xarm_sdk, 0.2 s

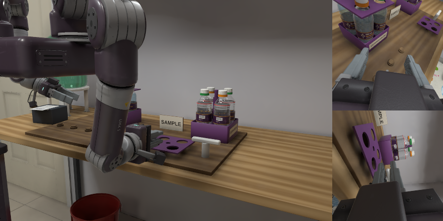R 239 -300 86, 100 0 -9, 9 0 100, 13. L 367 183 145, 48 -77 -42, -85 -53 1, 80. Base. Camera -399 -682 315, 86 47 -20, 48 -88 0
right.set_servo_cartesian([238.8, -300.2, 85.8, 95.3, 0.0, 90.0])
right.set_gripper_position(121)
left.set_servo_cartesian([366.5, 182.5, 144.5, 179.2, -64.9, -57.1])
left.set_gripper_position(724)
base.move(0.0, 0.0, 0.0)

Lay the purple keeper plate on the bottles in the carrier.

right.set_servo_cartesian([241.4, -288.0, 53.0, 95.5, 0.0, 89.9])
left.set_servo_cartesian([366.6, 182.4, 144.5, 179.2, -65.0, -57.0])
base.move(0.0, 0.1, 0.0)
